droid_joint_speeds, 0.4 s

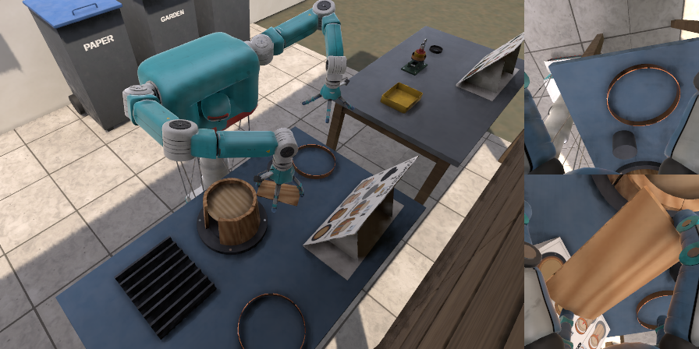R joints 101 30 -90 72 107 -81 -64, 524 -71 208, 0 -1 -100, -55 84 -1, 126, tips 0 -88 114, 76 0 120, 0 88 114, -74 0 121. L joints 74 101 -78 129 -82 75 82, 334 404 186, 0 0 -100, 78 62 0, 126, tips 0 105 99, 104 0 100, 0 -104 100, -104 0 100. Torso joints 439. Base. Camera 972 -570 1067, -48 44 -76, 67 74 1

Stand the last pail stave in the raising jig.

[0.08, -0.19, 0.11, 0.40, -0.05, 0.04, 0.16, 0.00, 0.000, 0.000, 0.000, 0.000, 0.000, 0.000, 0.000, 0.000, 0.000, 0.000, 0.000, 0.000, 0.00, 0.00, 0.00, 0.00, 0.00, 0.00, 0.00, 0.00, 0.000, 0.000, 0.000, 0.000, 0.000, 0.000, 0.000, 0.000, 0.000, 0.000, 0.000, 0.000, 0.001, 0.000, 0.000, 0.000]
